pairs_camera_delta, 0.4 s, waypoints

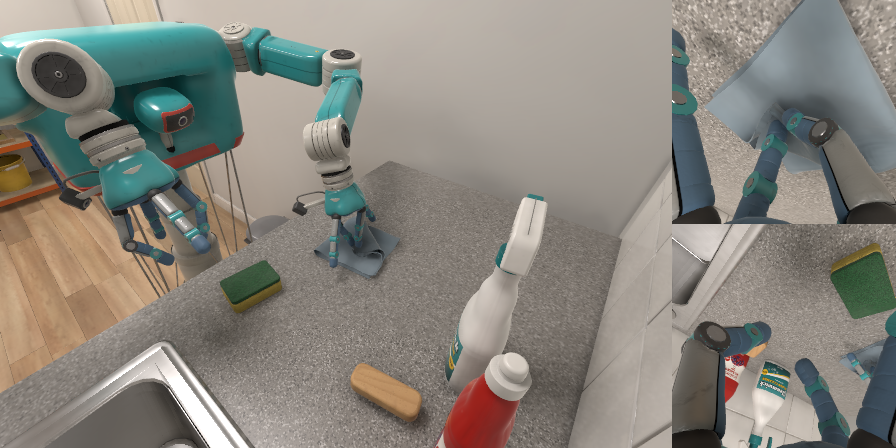R -203 30 413, 37 85 38, 65 -53 54, 31, tips 0 -22 123, 96 0 108, 0 22 123, -96 0 109. L 40 34 648, 26 86 43, -82 -4 57, 0, tips 0 8 126, 85 0 117, 0 -5 127, -86 0 116. Camera 454, -2 -80 -60

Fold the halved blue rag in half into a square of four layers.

R: position x=+0 y=+0 z=+0 grip=+1 thumb thumb_x=+0 thumb_y=-1 thumb_z=+0 index index_x=+0 index_y=+0 index_z=+0 middle middle_x=+0 middle_y=+0 middle_z=+0 ring ring_x=+0 ring_y=+0 ring_z=+0 | L: position x=+15 y=-15 z=-6 rotation rx=+0.3 ry=-12.7 rz=-3.4 thumb thumb_x=+0 thumb_y=-19 thumb_z=-11 index index_x=-6 index_y=+0 index_z=+3 middle middle_x=+0 middle_y=+26 middle_z=-15 ring ring_x=+9 ring_y=+0 ring_z=+5
